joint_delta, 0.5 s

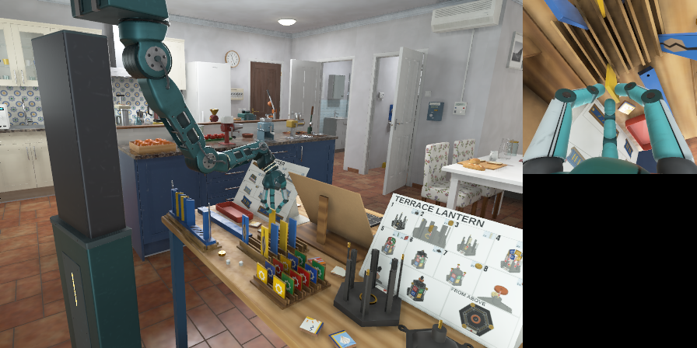R joints 5 23 74 -37 -82 -111, 528 -110 139, 0 0 -100, -27 96 0, 19, tips 0 -18 152, 15 9 153, -15 9 153. Torso joints 837. Base. Camera -419 -825 589, 75 62 -25, 64 -77 2

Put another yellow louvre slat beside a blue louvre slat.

R500500499500500500481t500509500i496498499m504497499 B500500500
